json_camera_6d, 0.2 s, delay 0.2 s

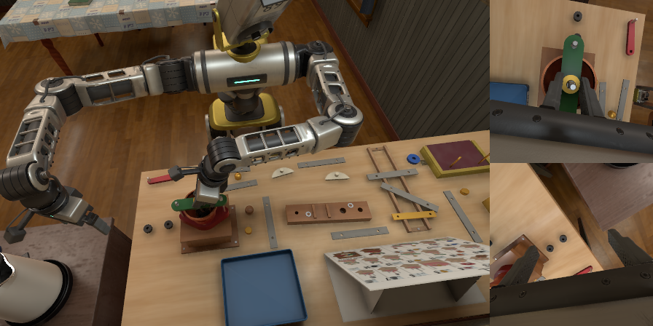R -399 153 652, 4 57 82, -97 -19 18, 107. L -126 95 698, -40 53 75, -2 -82 58, 25. Base. Camera 827, -4 -57 -82
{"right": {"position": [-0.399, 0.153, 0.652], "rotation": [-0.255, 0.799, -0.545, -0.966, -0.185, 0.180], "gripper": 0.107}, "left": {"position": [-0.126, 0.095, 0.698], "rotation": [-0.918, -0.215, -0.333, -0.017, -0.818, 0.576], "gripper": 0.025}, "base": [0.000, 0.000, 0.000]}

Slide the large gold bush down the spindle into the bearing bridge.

{"right": {"position": [-0.399, 0.154, 0.652], "rotation": [-0.255, 0.800, -0.544, -0.966, -0.185, 0.180], "gripper": 0.107}, "left": {"position": [-0.126, 0.105, 0.712], "rotation": [-0.924, -0.205, -0.323, -0.017, -0.822, 0.570], "gripper": 0.000}, "base": [0.000, 0.000, 0.000]}
